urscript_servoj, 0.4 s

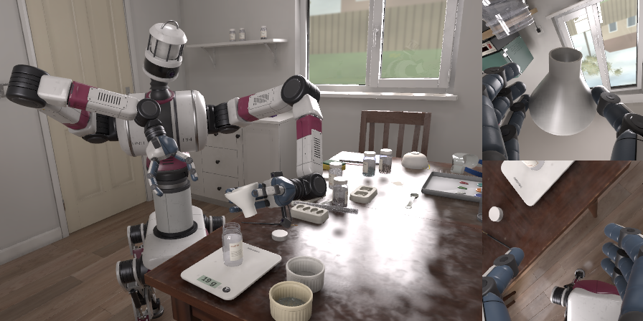R joints 146 21 76 130 81 60 22, 504 37 933, 41 30 -86, 10 -95 -29, 93, tips 0 -56 145, 23 55 147, 0 55 146, -23 55 147. L joints 143 39 13 91 81 -72 90, 720 210 956, 47 -87 15, 76 49 43, 77, tips 0 44 147, 23 -56 147, 0 -51 147, -23 -46 154. Torso joints 84. Camera 1542 70 1284, -95 15 -27, 17 99 -4
servoj([2.5539, 0.3646, 1.3204, 2.2643, 1.4152, 1.0488, 0.3907]) # right
rq_move(67) # right
set_thumb([0.000, -0.056, 0.145]) # right
set_index([0.023, 0.055, 0.147]) # right
set_middle([0.000, 0.055, 0.146]) # right
set_ring([-0.023, 0.055, 0.147]) # right
servoj([2.4877, 0.6787, 0.2219, 1.5901, 1.4057, -1.2589, 1.5675]) # left
rq_move(98) # left
set_thumb([0.000, 0.044, 0.147]) # left
set_index([0.023, -0.056, 0.147]) # left
set_middle([0.000, -0.051, 0.147]) # left
set_ring([-0.023, -0.046, 0.154]) # left
set_torso([0.084])

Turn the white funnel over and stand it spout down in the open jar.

rq_move(65) # right
set_thumb([0.000, -0.057, 0.145]) # right
set_index([0.023, 0.055, 0.146]) # right
set_ring([-0.023, 0.056, 0.146]) # right
servoj([2.4028, 0.6371, 0.2688, 1.5536, 1.4092, -1.3199, 1.8319]) # left
rq_move(106) # left
set_thumb([0.000, 0.041, 0.147]) # left
set_ring([-0.023, -0.040, 0.154]) # left
